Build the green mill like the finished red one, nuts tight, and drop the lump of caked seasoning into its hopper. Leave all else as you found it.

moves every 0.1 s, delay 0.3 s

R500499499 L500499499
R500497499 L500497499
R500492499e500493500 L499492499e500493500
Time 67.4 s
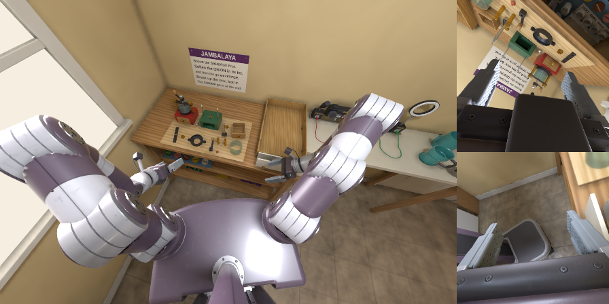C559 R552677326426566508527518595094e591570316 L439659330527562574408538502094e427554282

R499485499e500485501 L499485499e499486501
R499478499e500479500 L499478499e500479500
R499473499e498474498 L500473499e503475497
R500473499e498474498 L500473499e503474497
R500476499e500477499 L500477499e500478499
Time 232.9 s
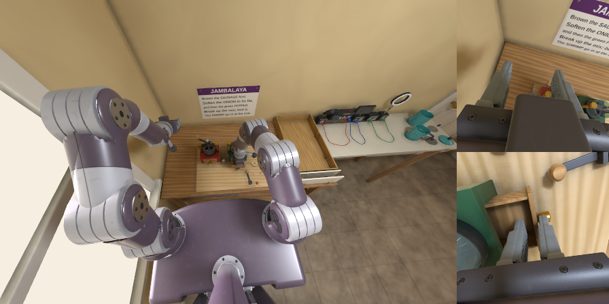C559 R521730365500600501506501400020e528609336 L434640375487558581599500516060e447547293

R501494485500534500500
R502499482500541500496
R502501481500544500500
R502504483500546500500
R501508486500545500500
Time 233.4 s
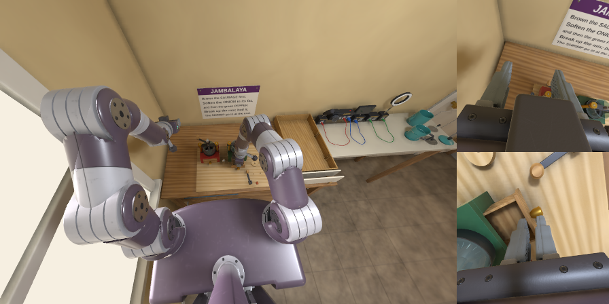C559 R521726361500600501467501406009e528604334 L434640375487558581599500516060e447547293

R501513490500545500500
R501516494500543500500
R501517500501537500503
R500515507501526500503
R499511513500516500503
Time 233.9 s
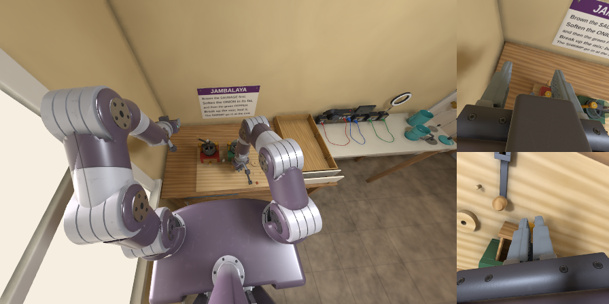C559 R522730354500600501408501460009e527607334 L434640375487558581599500516060e447547293

R499505518500507501503
R498502524501502501503
R499501521501500500495
R499499516
R500499510
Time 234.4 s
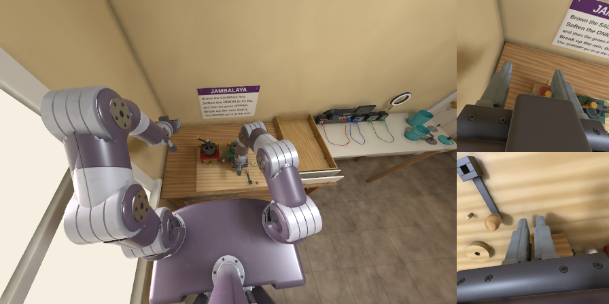C559 R521736360500600501400500494012e528615336 L434640375487558581599500516060e448547293

R500498506
hold
hold
hold
R500500500
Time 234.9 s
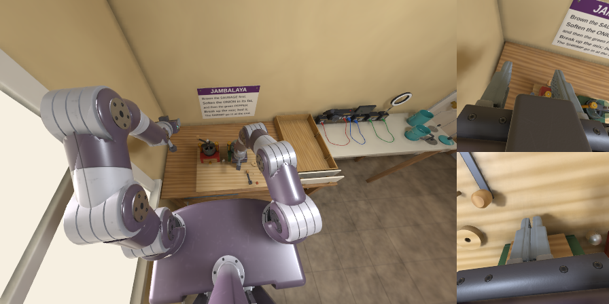C559 R521736367500600501400500494004e528616336 L434640375487558581599500516060e448547293

R500500501
R500499502
R500499503
R500499503
R500499503
R500499499
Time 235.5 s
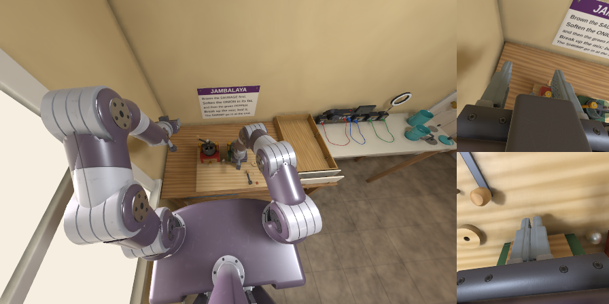C559 R521737367500600501400500494004e528617336 L434640375487558581599500516060e447547293

hold
hold
hold
hold
hold
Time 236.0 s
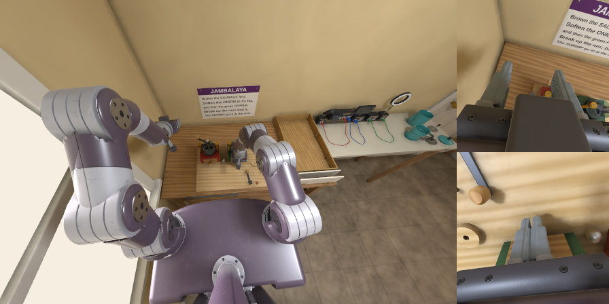C559 R521737368500600501400500494004e528617336 L434640375487558581599500516060e447547293

R501499495
R502498492500500500513
R503494490
R506489487499499500513
R512481482499497500500
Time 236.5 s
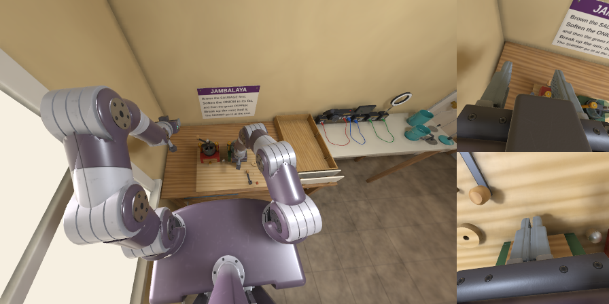C559 R521737366500600501400500494004e528616336 L434640375487558581599500516060e447547293

R518478473499495500505
R523483465500495501500
R527491460499495501500
R528499460499495500500
R525504463500495500500e517501489
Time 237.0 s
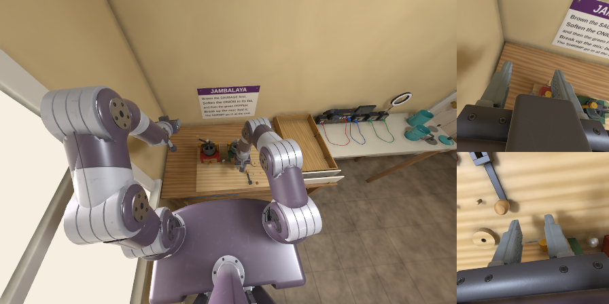C559 R527729357500600501401500489034e532604334 L434640375487558581599500516060e448547293

R519506471500496500500e514504486 Le500502499
R512504480499497500500e510504488 Le500501501
R506501490e505502495
hold
hold
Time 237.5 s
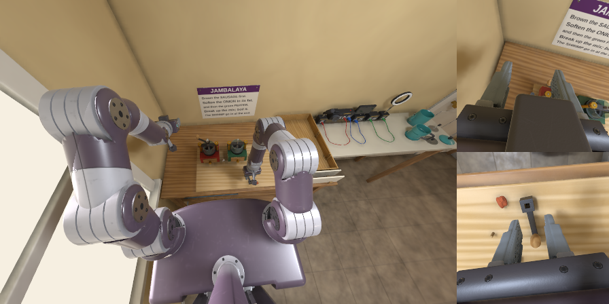C559 R538729339500600501402500481034e540603329 L434639375487558581599500516060e447547292

hold
R500504499
R500509498
R500516497
R500521497
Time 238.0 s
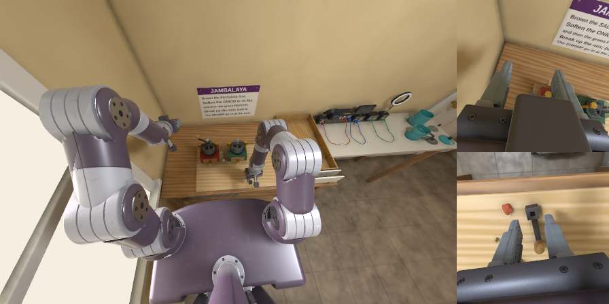C559 R539730338500600500402500480034e540604328 L434640375487558581599500516060e447547292

R501521497
R501517498
R500511499
R500505499
R500502499
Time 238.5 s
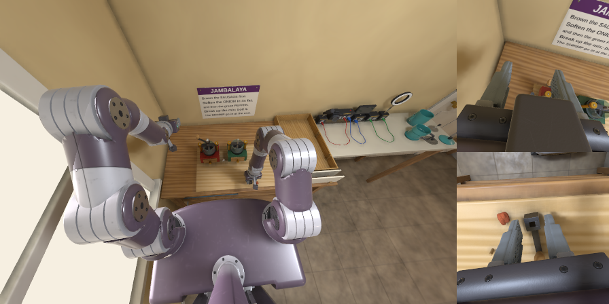C559 R540739337500600500402500480034e540614328 L434640375487558581599500516060e447547293

R500500499
hold
hold
hold
R500499499500500500474
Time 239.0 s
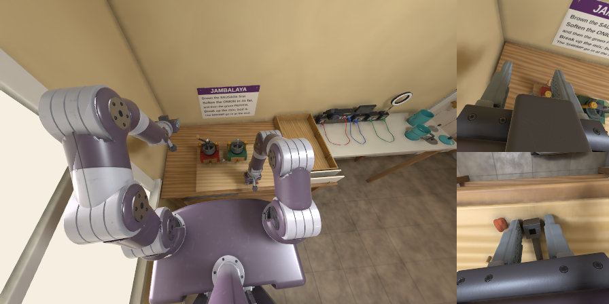C559 R539742337500600500402500480034e540615327 L434640375487558581599500516060e447547293

hold
hold
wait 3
R500493499
R500486500501498500500
R499475504501492500500e499477504 Le500500502
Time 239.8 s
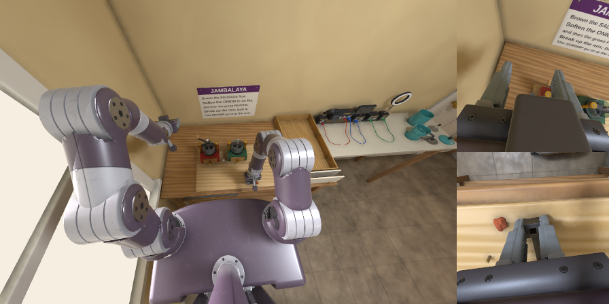C559 R539742337500600500402500480022e540615327 L434640375487558581599500516060e447547293

R497467508500485500500e497469507 Le500500501
R494463515499475500500e496465510 Le500500500
R492461520499466500500e495466506 Le500501499
R490461523500461500500
R490462525500458501500
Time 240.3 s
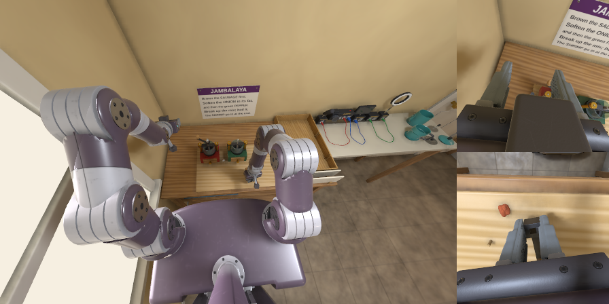C559 R538731340500600501406500465022e539603329 L434641375487558581599500516060e447548293

R490462525500457501500
R490462525500457500500
R490462526500457500500
R490462525500457500500
R490463525500457501500
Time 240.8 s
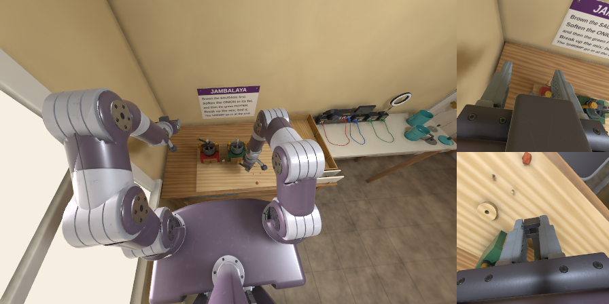C559 R534711353499600500454500411022e537587328 L434641375487558581599500516060e447548292

R490464526500457501500
R489469529500457500500
R488476531500457500500
R486486535500457500500
R485493539501458501500
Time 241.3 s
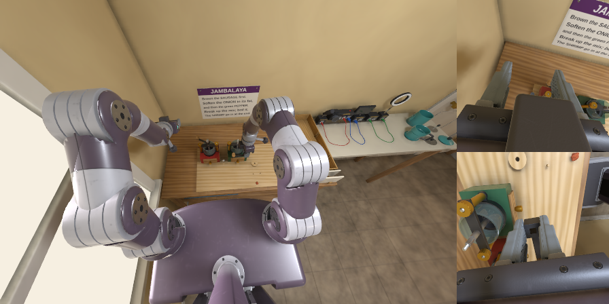C559 R528692367500600500532500405022e535578327 L434641375487558581599500516060e447548292

R485499537501462501500
R487502533501467501500
R491506523501476501500
R494508514501485500500
R498507505501493500500
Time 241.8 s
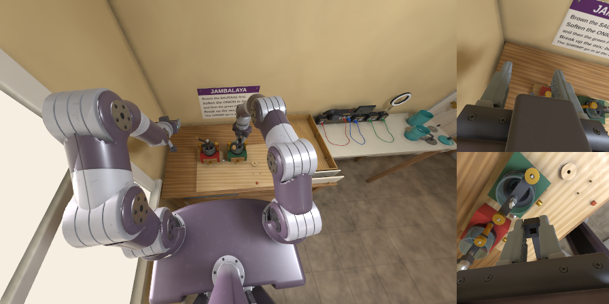C559 R521687386500600499588499452022e532587334 L434641375487558581599500516060e448548292

R500505500
hold
hold
hold
R500500499
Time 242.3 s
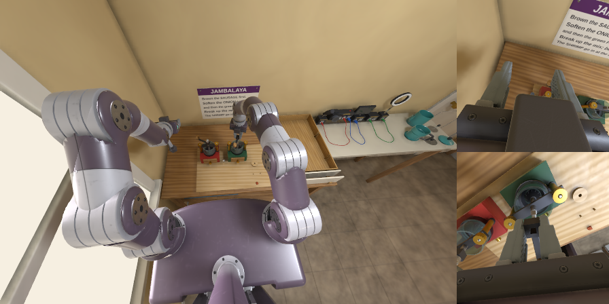C559 R519691392500600500596500471022e531593336 L434641375487558581599500516060e448548292

R501502499
R501503499500499500500
R501504499
R501504499
R501504499
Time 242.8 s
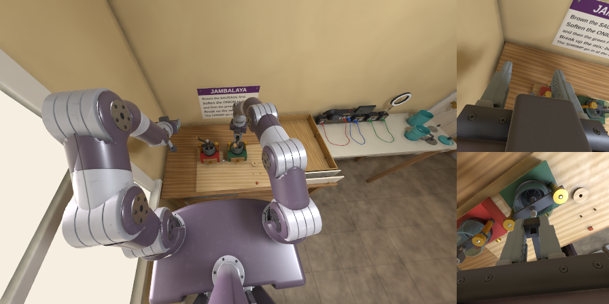C559 R519692392500600500596500471022e531594337 L434641375487558581599500516060e448548292

R500504499
R500505498
R500505498
R501504499
R501504499
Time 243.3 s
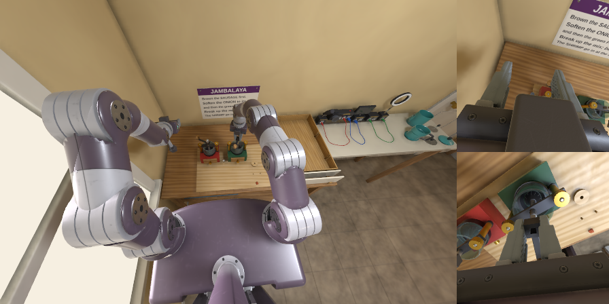C559 R519695392500600500596500471022e530596337 L434641375487558581599500516060e448548292

R500504499
R500504499
R500504499
R500504498
R500505498
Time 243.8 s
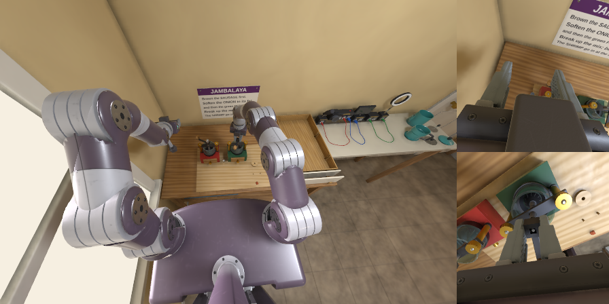C559 R519698392500600500596500471022e530598338 L434641375487558581599500516060e447548292

R501505498
R501504499
R500502499
hold
hold
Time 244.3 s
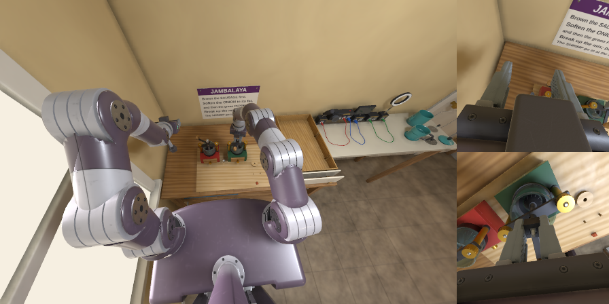C559 R519701392500600500596500471022e530601338 L434641375487558581599500516060e448548292

hold
R500499499
hold
hold
hold
R501499499500500500518
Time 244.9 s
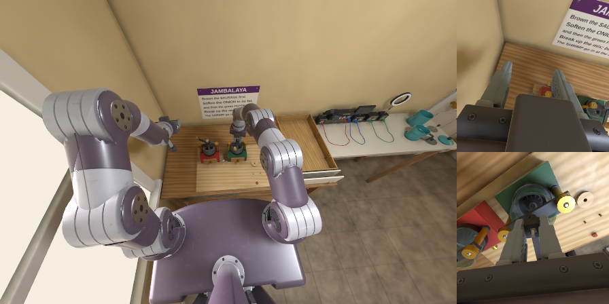C559 R519701392500600500596500471022e530601338 L434641375487558581599500516060e448548292

hold
R500499499
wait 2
R501495498
R501490498500501501507
R499480495500505501500
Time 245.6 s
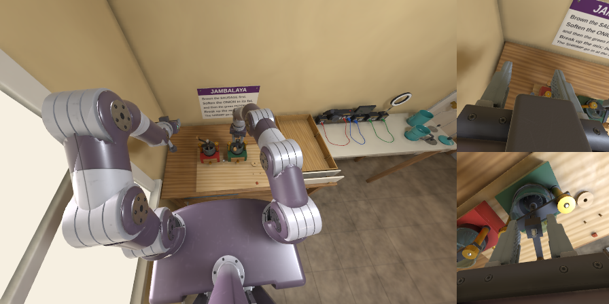C559 R519701392500600500596500471040e530601338 L434641375487558581599500516060e448548292

R498470490500512500506
R495463483500523499500
R494462476500533500506
R492464472500540500500
R491465469499544500506
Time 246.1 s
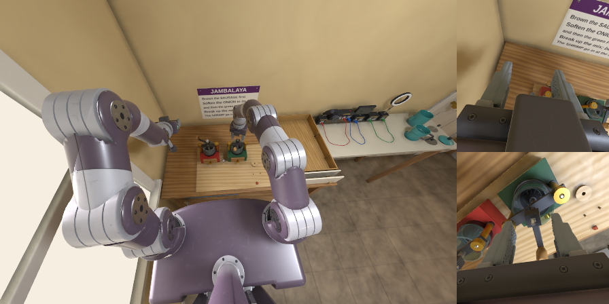C559 R518691389500600500592500460053e530589334 L434641375487558581599500516060e447548292

R491466468499546500500
R491467467499546500505
R488471467499546500500
R484475468499547500506
R480486470499546500500
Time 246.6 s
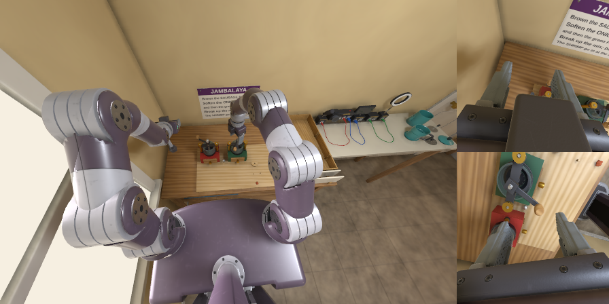C559 R514673375499600501539501408070e529569322 L434641375487558581599500516060e448548292

R478497473499546500506
R480511481499546500500
R484523490499546500506
R490534499499546500500
R495540506500546500504
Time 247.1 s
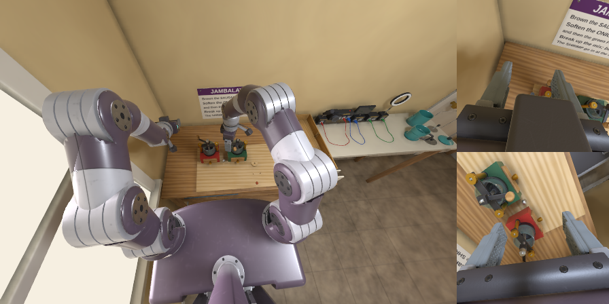C559 R504666360499600501456501410082e524562313 L434641375487558581599500516060e448548293

R498543508500546501500
R499544509501546501500
R499544509501546500500
R498544509501546500500
R498544509501545500500
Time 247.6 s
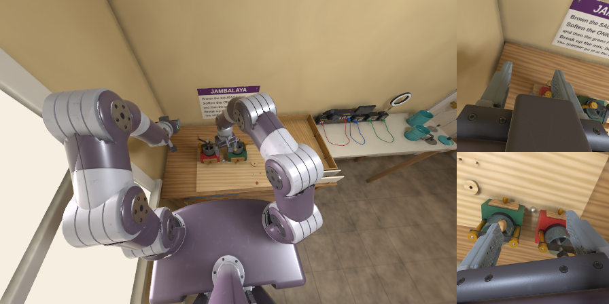C559 R500685362500600500404500473092e519577322 L434641375487558581599500516060e448548292

R498544509501546500500
R498544510501546500500
R499544510502546501500
R499542509502544501500
R499538508501540500500
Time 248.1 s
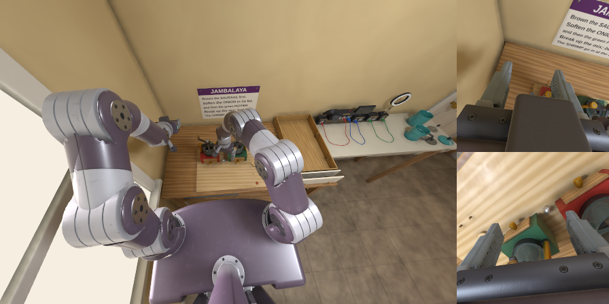C559 R498709367501600499416501554092e516599330 L434641375487558581599500516060e448548292

R499529506501530500500
R500519504501520500500
R500509502501511501500
hold
R501500500501501500500
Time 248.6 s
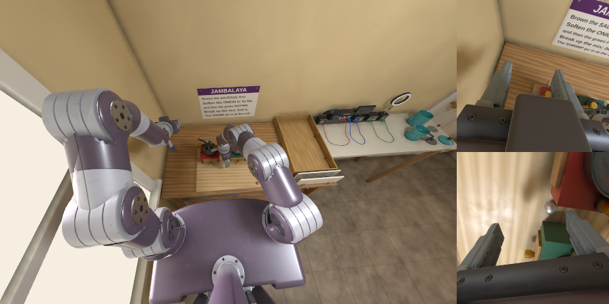C559 R497729371500600500469501595092e515618332 L434641375487558581599500516060e448548292

hold
hold
R500503499
R500509498
R500516498
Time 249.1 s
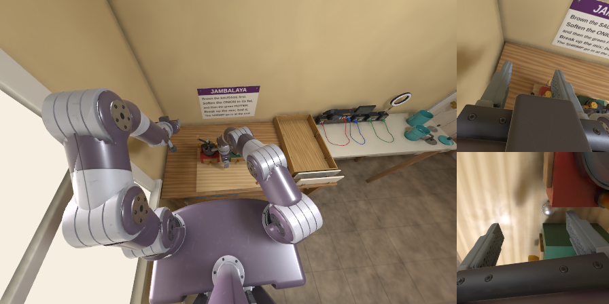C559 R497730372500600500475500597092e515619332 L434641375487558581599500516060e448548292

R500521498
R500521498
R501517498
R501511498
R500506499
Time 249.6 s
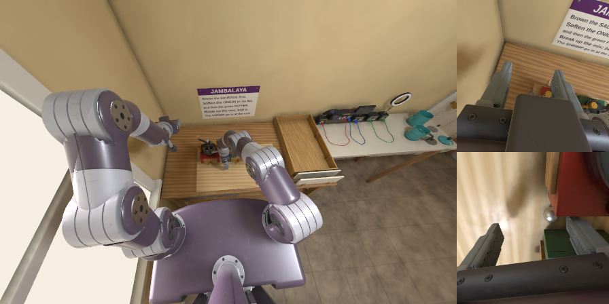C559 R497738371500600500475500597092e515628331 L434641375487558581599500516060e448548292

hold
R501500499
hold
hold
R501499499500500500460
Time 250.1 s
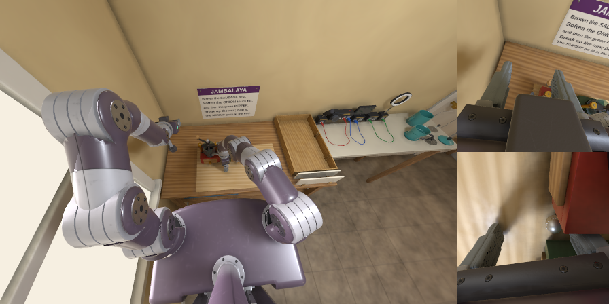C559 R497743371500600500475500597092e515632331 L434641375487558581599500516060e448548292

R501499499500500500460
R501499499500500500460
R500499499500500500460
R500499499500500500460
R501499499500500500486
R501499499
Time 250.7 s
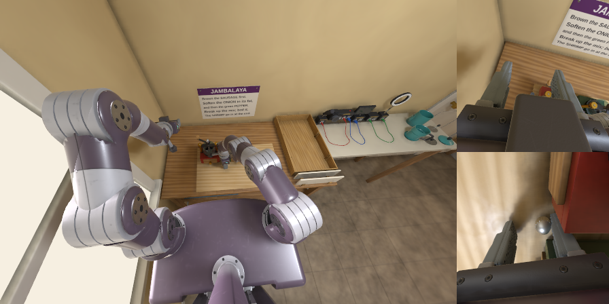C559 R497743371500600500475500597036e515632331 L434641375487558581599500516060e448548292

hold
hold
R501492499
R501485499500498500500
R500474499500491500500
R500465499500484500500
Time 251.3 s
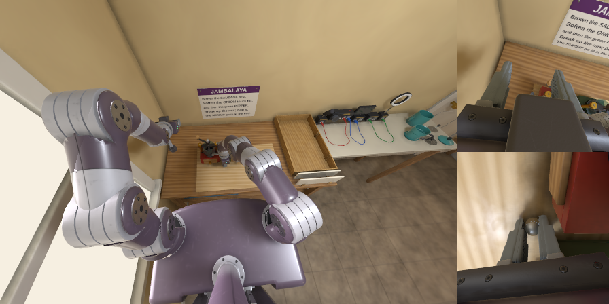C559 R497742371500600500475500597020e515631331 L434641375487558581599500516060e448548292

R500459499500474500500
R501458499499464500500
R501457499499458500500
R501458499499456500500
R501458499499455500500
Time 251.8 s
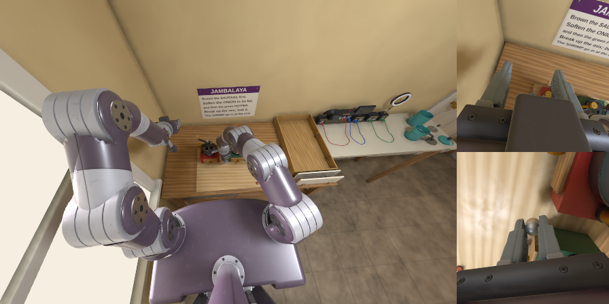C559 R497725371500600501442499581020e515612332 L434641375487558581599500516060e448548292

R501459499499456500500
R500458499500455500500
R500458499500455500500 L502499498
R500459500500455500500 L507502498500501500500
R501459500499455499500 L513507497500502500500
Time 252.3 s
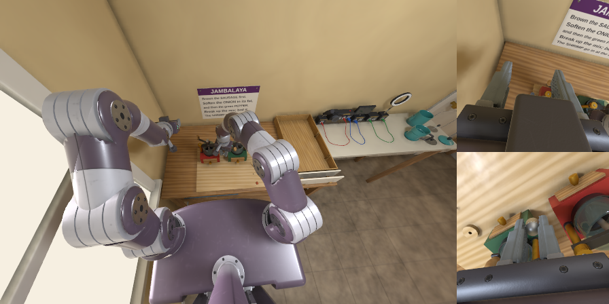C559 R497703371499600501401499513020e516593329 L434641375487558581599500516060e448548292

R501459499499455499500 L524515497500504500500
R501458499499455500500 L535521495500506500500
R501459500500456500500 L543525495500507500500
R502461501500456500500 L547528494500508500500
R506467505500455500500 L549529493500508500500
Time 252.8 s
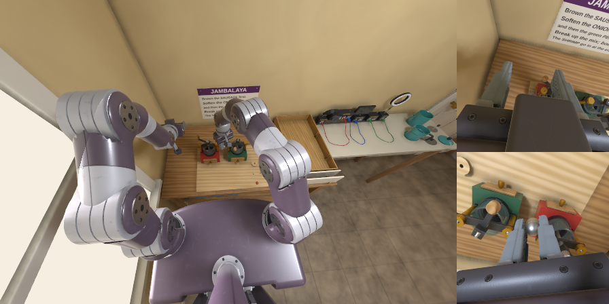C559 R497682371499600501423500436020e519577324 L444647374491558581599500511060e451551296

R512475510499456500500 L549529493501508500500
R519485517499456500500 L549530493501509500500
R525493522500455500500 L549530494500509499500
R528497525501455500500 L549530494500509499500
R529500525501455500500 L549530493500509499500
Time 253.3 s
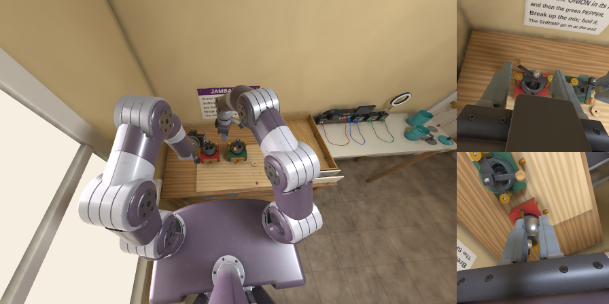C559 R502667376499600500494499400020e523570323 L468663372502557582600501497060e464563306

R526506523501455500500 L549529492500509500500
R521513518501456500500 L548529493500508500500
R514523513501455500500 L548529493500508499500
R509531508500455500500 L546528494500508499500
R506535504501459500500 L540526498500508500500
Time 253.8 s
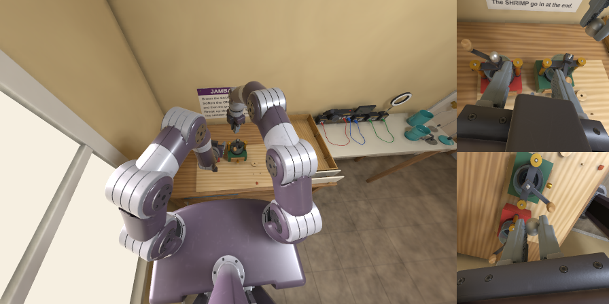C559 R515669388499600500568500427020e530576330 L493679368514558581598501482060e480577310

R504533503501464500500 L531523502500506500500
R502528502501473500500 L521519508
R500522500501484500500 L512514513500502499500
R500514499501492500500 L507511515
R499507498 L504510513
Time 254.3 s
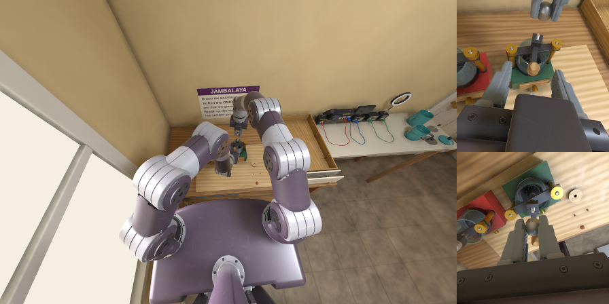C559 R519686391500600500599500487020e530589335 L511692369522558579596501472060e491591311

R499502498 L503506510
L501504505
L500501502
hold
hold
